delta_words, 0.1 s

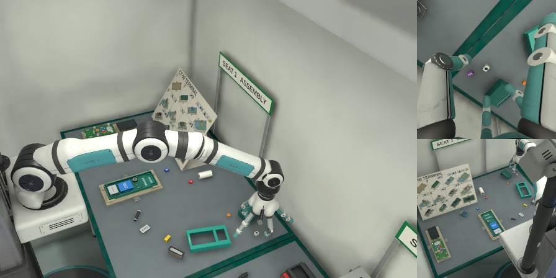R 267 1109 871, 0 100 0, -35 0 93, 86, tips 0 -57 147, 113 -36 129, 28 39 147, -28 38 146, -111 -36 131. Base. Camera 1182, 5 64 77, 100 -7 0

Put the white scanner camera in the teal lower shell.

R down 1 cw 4 close 19t500509500i500500500m493490491r507491491l499500499 B500500500
